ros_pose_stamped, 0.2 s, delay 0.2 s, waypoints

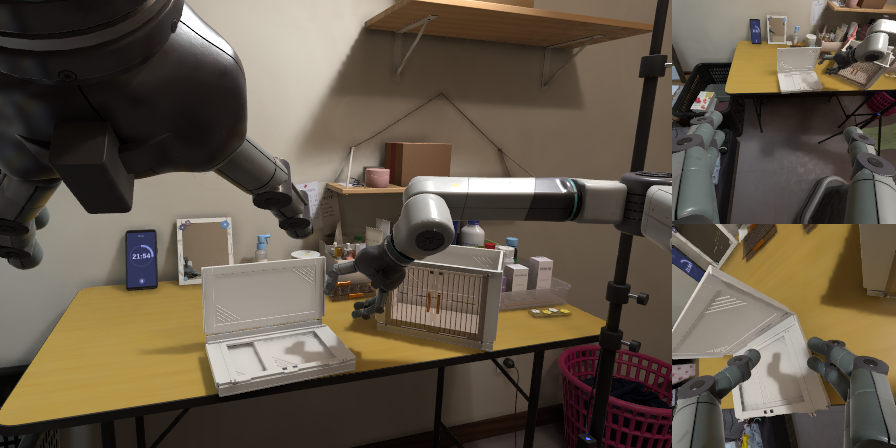R 647 -446 108, 68 -15 -72, -70 -44 -57, 50, tips 0 -34 145, 12 33 146, -12 33 146. L 502 105 365, 49 -64 -59, -79 -62 2, 126, tips 0 75 145, 12 -74 147, -12 -74 147. Camera 304 286 418, 44 -88 -20, -89 -45 2
right_pose: {position: {x: 0.6471, y: -0.4463, z: 0.1078}, orientation: {x: -0.771, y: 0.514, z: -0.350, w: 0.136}}
right_gripper: {position: 0.0503}
right_thumb: {thumb_x: 0.0000, thumb_y: -0.0343, thumb_z: 0.1455}
right_index: {index_x: 0.0115, index_y: 0.0330, index_z: 0.1465}
right_middle: {middle_x: -0.0115, middle_y: 0.0330, middle_z: 0.1465}
left_pose: {position: {x: 0.5019, y: 0.1053, z: 0.3647}, orientation: {x: 0.803, y: -0.387, z: 0.404, w: 0.207}}
left_gripper: {position: 0.1261}
left_thumb: {thumb_x: 0.0000, thumb_y: 0.0752, thumb_z: 0.1454}
left_index: {index_x: 0.0115, index_y: -0.0741, index_z: 0.1465}
left_middle: {middle_x: -0.0115, middle_y: -0.0741, middle_z: 0.1465}

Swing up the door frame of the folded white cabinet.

right_pose: {position: {x: 0.6841, y: -0.4686, z: 0.0567}, orientation: {x: -0.767, y: 0.520, z: -0.351, w: 0.135}}
right_gripper: {position: 0.0500}
right_thumb: {thumb_x: 0.0000, thumb_y: -0.0346, thumb_z: 0.1454}
right_index: {index_x: 0.0115, index_y: 0.0327, index_z: 0.1469}
right_middle: {middle_x: -0.0115, middle_y: 0.0327, middle_z: 0.1469}
left_pose: {position: {x: 0.5027, y: 0.1056, z: 0.3642}, orientation: {x: 0.803, y: -0.387, z: 0.405, w: 0.207}}
